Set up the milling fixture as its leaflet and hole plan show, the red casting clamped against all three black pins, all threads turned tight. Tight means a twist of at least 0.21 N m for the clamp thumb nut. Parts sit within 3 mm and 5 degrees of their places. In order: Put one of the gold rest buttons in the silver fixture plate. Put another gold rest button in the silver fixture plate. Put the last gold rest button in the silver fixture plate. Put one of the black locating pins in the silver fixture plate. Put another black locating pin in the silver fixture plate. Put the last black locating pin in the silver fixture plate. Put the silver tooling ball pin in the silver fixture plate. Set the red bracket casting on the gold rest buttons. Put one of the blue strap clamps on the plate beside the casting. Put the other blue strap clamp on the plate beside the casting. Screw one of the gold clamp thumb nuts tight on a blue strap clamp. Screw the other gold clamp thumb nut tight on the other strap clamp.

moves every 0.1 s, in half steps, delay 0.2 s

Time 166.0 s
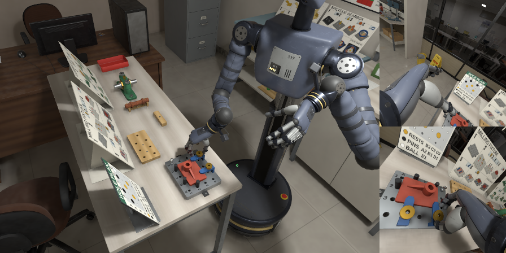C543 R519733459500600500401500487037t515519624i524571626m507571625r490540565l478539559e550713538 L569644407418556513516501599096t515512623i521394624m504394625r487393622l472396602e664677408

R494500487t503507500
R491500487t504508500
R489498486t505509499
R499502498500500500500t506511499
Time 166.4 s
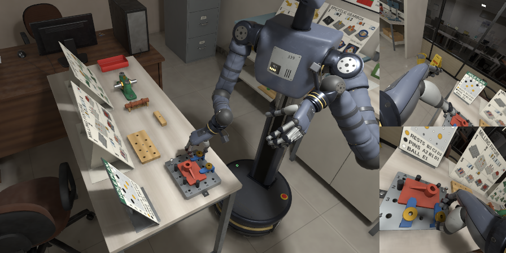C543 R519734457500600500401500487038t512518625i524571626m507571625r490540565l478539559e550713537 L569644407418556513516501599096t515512623i521394624m504394625r487393622l472396602e664677408

Rt507513498
Rt507513498
R494500499
Rt506512498
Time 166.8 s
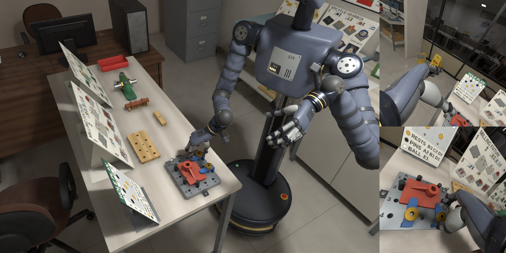C543 R519734457500600500401500487036t514520625i524571626m507571625r490540565l478539559e550713536 L569644407418556513516501599096t515512623i521394624m504394625r487393622l472396602e664677408

hold
Rt505511498i500501500m500501500
R496500498t505508499i500503500m500503500
R503500498l500500501
R503500498500482500500
R498500501500452500500t502504499e461496544
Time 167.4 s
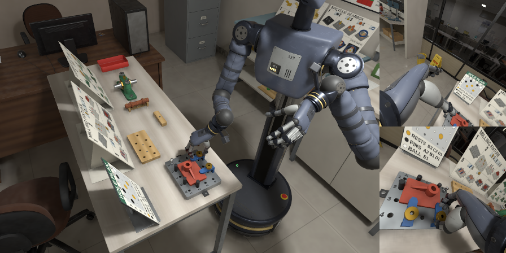C543 R520734457500600500401500487037t516521624i524573626m507573625r490540565l478539559e550713536 L569644407418556513516501599096t515512623i521394624m504394625r487393622l472396602e664677408

R498500504500434500500t499501499e438490563
R497500507500428500500t497499500
R497500507499426498500t494498500
R497500507499426498500t492497500r500500501
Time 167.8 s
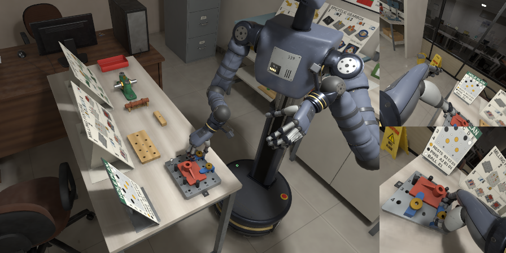C543 R520734456500600501412500452033t523526623i524574626m507574625r490540566l478539560e543712544 L569644406418556513516501599096t515512623i521394624m504394625r487393622l472396602e664677408

R499500506499426498500t493498500
R498500504500426500500t493499500
R499500503499426498500t496499500
R500500504499428498500t500498500
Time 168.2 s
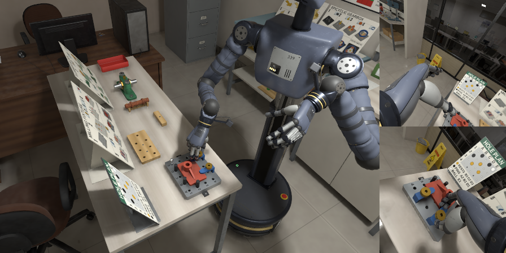C543 R520734457500600501451501413038t515521624i524574626m507574625r490540566l478539560e531707555 L569644406418556513516501599096t515512623i521394624m504394625r487393622l472396602e664677408

R500498504499434498500
R499498503497440499500t502499501
R498498501497458499500
Rt501500500
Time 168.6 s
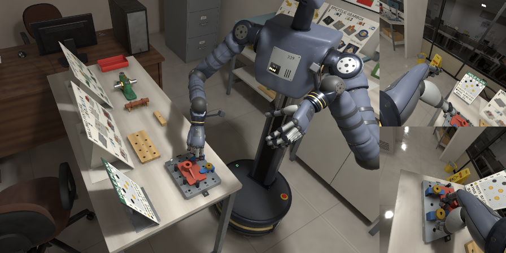C543 R520734458500600501500501400040t514519624i524574626m507574625r490540566l478539560e520699560 L569644406418556513516501599096t515512623i521394624m504394625r487393622l472396602e664677408

R501500502
hold
hold
hold
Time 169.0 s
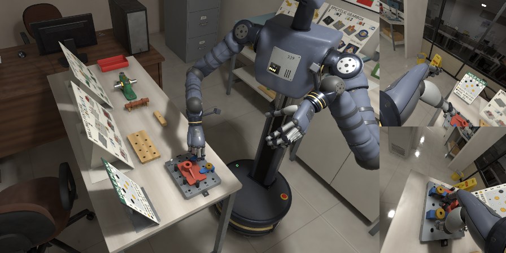C543 R521734458500600500513500401040t515519624i524574626m507574625r490540566l478539560e516696560 L569644406418556513516501599096t515512623i521394624m504394625r487393622l472396602e664677408

hold
R502500499
R502500499
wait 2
R501500502t500505500i500493500m500495500
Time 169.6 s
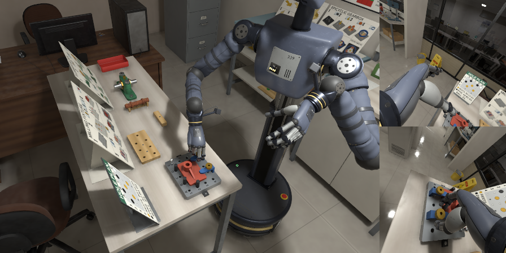C543 R521734458500600500513500401040t515519624i524574626m507574625r490540566l478539560e516696560 L569644406418556513516501599096t515512623i521394624m504394625r487393622l472396602e664677408

hold
Ri500493500m500495500
R501500502t500504500i500493499m500495500
Ri500493500m500495500
Rt500504500i500494500m500495500
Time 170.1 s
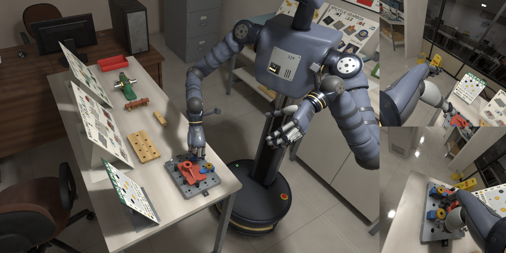C543 R521734458500600500513500401030t515523624i524568626m507570625r490540566l478539560e517696561 L569644406418556513516501599096t515512623i521394624m504394625r487393622l472396602e664677408

Rt500501500i499499500m500494500
Rt500504499i499495498m500497499
Rt501516496i498489497m499493497r500500497l501500498
Rt503527491i498484495m499489494
Rm499488495r500500497l501500497
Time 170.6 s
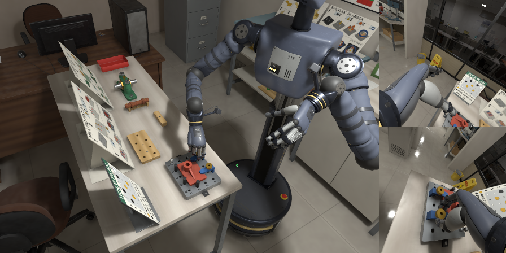C543 R521734458500600500513500401023t515526624i524564626m507564626r490540566l478539560e517696561 L569644406418556513516501599096t515512623i521394624m504394625r487393622l472396602e664677408

Rt502520494i497488496m500492496r500500497
Rr500500497l501500498
Rr500500497l501500498
R498500501i498487496r500500497l500500498
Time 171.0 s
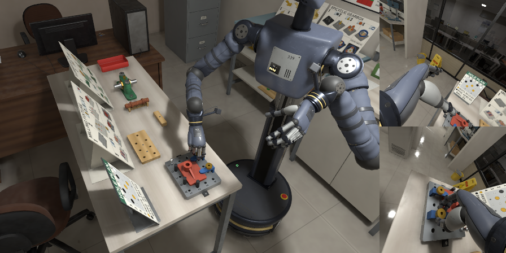C543 R521734458500600500513500401021t515528624i524563626m506564625r490540562l479539557e517696561 L569644406418556513516501599096t515512623i521394624m504394625r487393622l472396602e664677408

Rl500500498
R498500501500504500500r500501497l500500498
R498500501502526499500l500501498
R498500501502552499500t503522493i497486495m500490496l500501498
R498500501501568502500t504520494m500491497r499501498
